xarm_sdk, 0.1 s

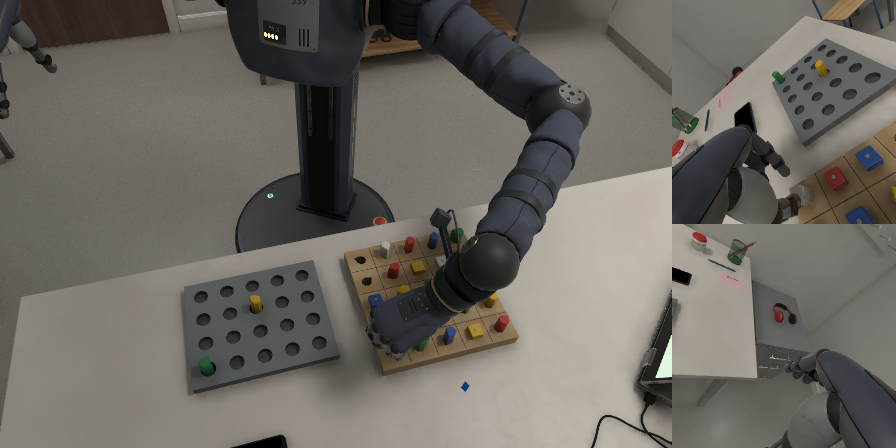R 475 -294 1062, 0 0 -100, 100 0 0, 96, tips 15 -12 123, 21 106 124, 4 106 125, -13 107 122, -28 104 102. L 591 335 817, 0 0 -100, -54 84 0, 12, tips 15 -28 124, 15 -65 125, 7 -45 63, -10 -42 56, -22 -42 51. Camera 944 346 1526, -60 -18 -78, -30 96 1
right.set_servo_cartesian([474.6, -294.0, 1062.2, -179.9, 0.0, 90.0])
right.set_gripper_position(850)
right.move_thumb(14.9, -12.0, 123.1)
right.move_index(21.1, 105.6, 124.2)
right.move_middle(3.9, 106.3, 125.3)
right.move_ring(-12.5, 106.7, 121.6)
right.move_little(-28.1, 104.4, 102.2)
left.set_servo_cartesian([591.2, 334.6, 817.0, -179.8, 0.1, -147.5])
left.set_gripper_position(106)
left.move_thumb(14.8, -28.0, 124.0)
left.move_index(15.1, -64.5, 125.4)
left.move_middle(6.5, -45.4, 63.1)
left.move_ring(-9.8, -41.8, 56.3)
left.move_little(-22.0, -41.9, 50.9)

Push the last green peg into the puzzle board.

right.set_servo_cartesian([474.8, -294.4, 1062.0, -179.9, 0.0, 90.0])
left.set_servo_cartesian([606.3, 298.0, 829.5, -179.9, 0.1, -145.5])
left.set_gripper_position(169)
left.move_thumb(14.8, -22.6, 123.9)
left.move_index(14.7, -70.2, 125.3)
left.move_middle(6.5, -44.7, 67.9)
left.move_ring(-9.8, -40.7, 62.0)
left.move_little(-21.5, -40.2, 55.7)
